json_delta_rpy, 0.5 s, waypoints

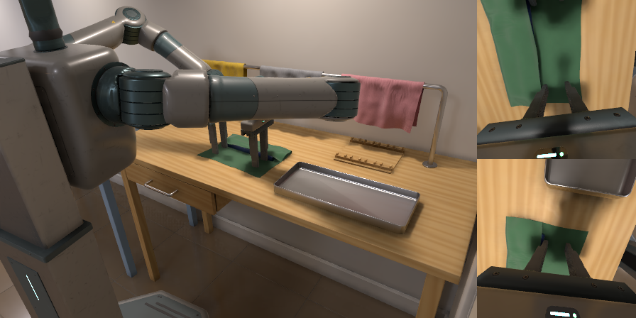R 526 -254 820, 0 -1 -100, -99 13 0, 44. L 560 -68 819, 0 0 -100, -99 13 0, 44. Base. Camera -428 -751 1419, 75 46 -48, 48 -87 -8

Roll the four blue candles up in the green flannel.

{"right": {"position": {"x": -1.2, "y": -0.9, "z": 23.6}}, "left": {"position": {"x": -1.0, "y": -1.0, "z": 23.9}}, "base": {"forward": 0.1, "left": 0.0, "turn_left": 0.0}}
